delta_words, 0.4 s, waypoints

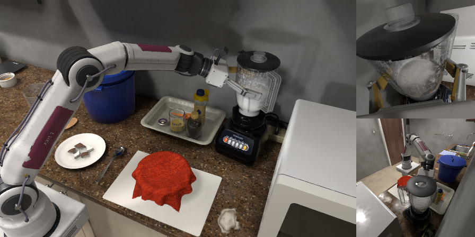R 267 510 817, 94 34 -6, -6 0 -100, 127. Camera 807, -1 63 78, 100 1 0

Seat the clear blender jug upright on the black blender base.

R left 1 down 13 tipaway 0 close 10
